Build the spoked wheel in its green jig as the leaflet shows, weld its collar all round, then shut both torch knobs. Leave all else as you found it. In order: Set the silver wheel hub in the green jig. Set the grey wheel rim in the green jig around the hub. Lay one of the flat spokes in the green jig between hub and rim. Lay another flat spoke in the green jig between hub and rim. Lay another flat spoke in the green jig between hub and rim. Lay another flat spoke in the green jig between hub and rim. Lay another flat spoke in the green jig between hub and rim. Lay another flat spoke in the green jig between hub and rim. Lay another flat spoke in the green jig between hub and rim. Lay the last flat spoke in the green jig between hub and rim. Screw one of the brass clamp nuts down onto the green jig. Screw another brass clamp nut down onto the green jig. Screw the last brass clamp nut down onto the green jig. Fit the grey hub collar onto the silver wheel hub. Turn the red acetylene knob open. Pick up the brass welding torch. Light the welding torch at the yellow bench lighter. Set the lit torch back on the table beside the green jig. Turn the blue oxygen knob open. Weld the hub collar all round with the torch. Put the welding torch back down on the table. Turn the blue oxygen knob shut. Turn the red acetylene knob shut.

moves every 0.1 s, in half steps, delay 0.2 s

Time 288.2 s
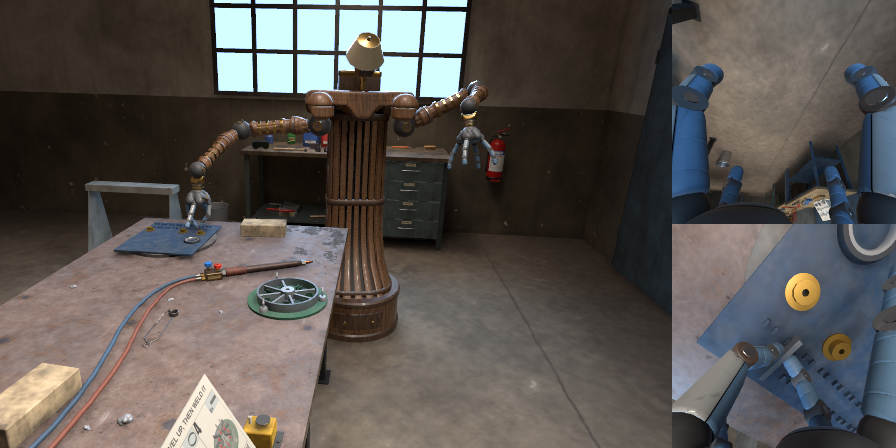C518 R325697831499599486400500510005t500488680i646500658m500513680r354500658e368586927 L668606816507595468555523580195t500610679i610500679m500390679r390500679e699524935

Rt500527481i492500506m500463469
Rt500526482i492500506m500465472r508500506
Ri492500506r508500506
Ri492500506r508500505
Ri492500505r508500505
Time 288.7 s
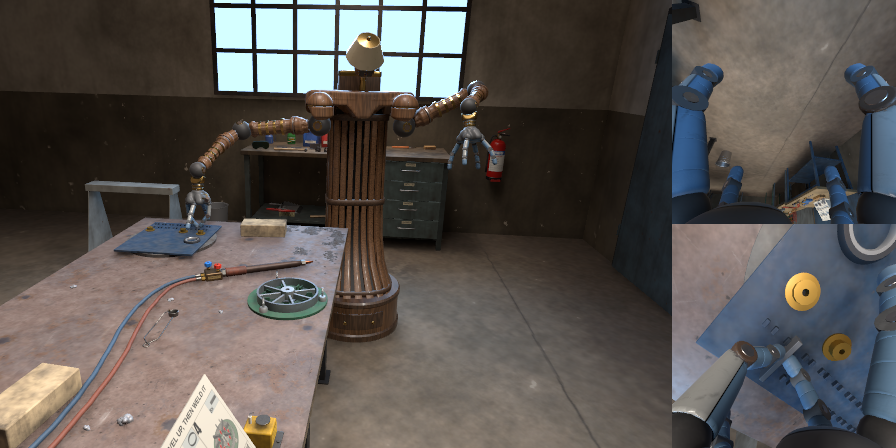C518 R325697831499599486400500510001t500489678i637500665m500510678r363500665e368586927 L668606816507595468555523580195t500610679i610500679m500390679r390500679e699524935

R502494501i492500505r508500505
R502480501i492500505r508500505
R502462501i492500505r509500505e497474500
R502438501i491500505m499465472r509500504e498456506
R502418501r507500504
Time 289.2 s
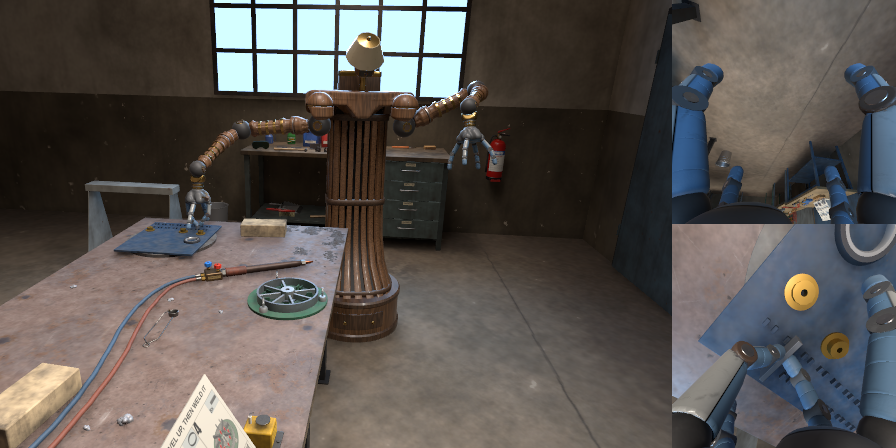C518 R325694831499599486400500510001t500489678i625500672m500510678r376500673e368585927 L668606816507595468555523580195t500610679i610500679m500390679r390500679e699524935

R503410503
R502416504i497500501m500465472
R500434503e500464503
R500456500e502472501
R502478501e500488497
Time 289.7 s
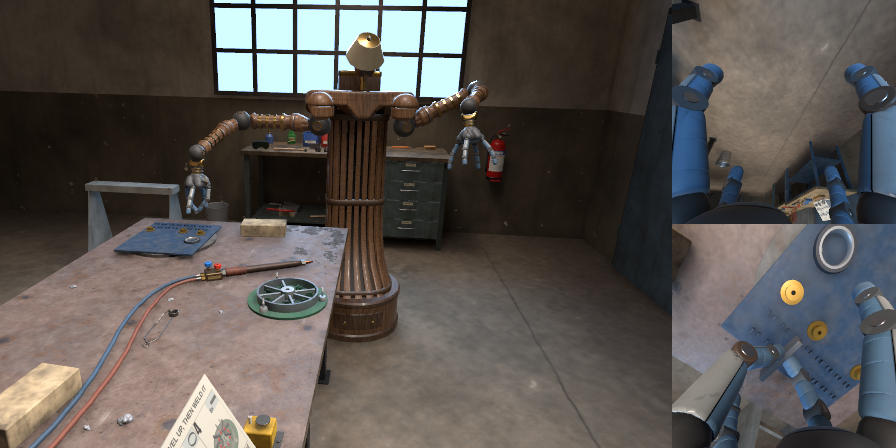C518 R325673831498599486400500510001t500489678i617500677m500510678r384500677e367573931 L668606816507595468555523580195t500610679i610500679m500390679r390500679e699524935

Re500498497
hold
hold
hold
B503506499
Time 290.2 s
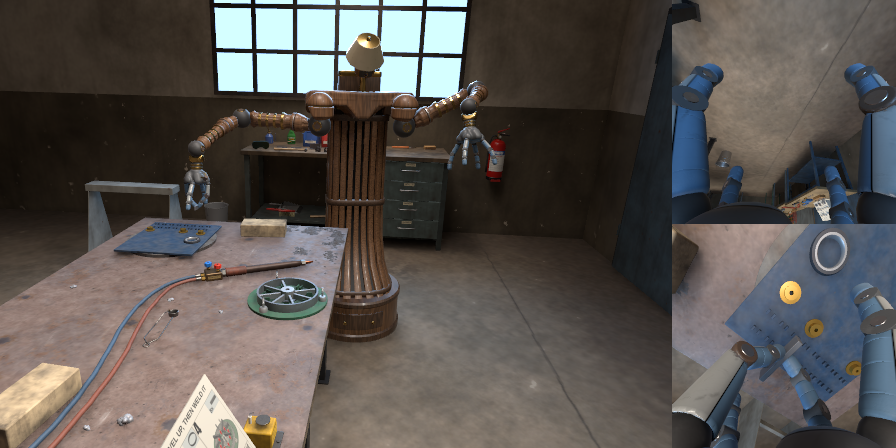C518 R325670831499599486400500510001t500489678i616500677m500510678r384500677e368569931 L668606816507595468555523580195t500610679i610500679m500390679r390500679e699524935

B510516497
B517528496
B522538495
B527545494
B530550493
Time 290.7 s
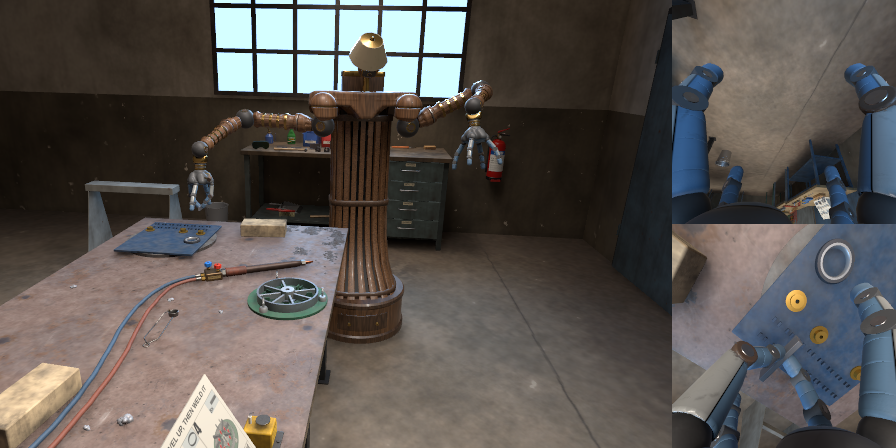C518 R333670828499599486401501511001t500489678i616500677m500510678r384500677e374569929 L675605810507594468556523580195t500610679i610500679m500390679r390500679e706524930

B531552492
B530552492
B529548493
B526543494
B521535495
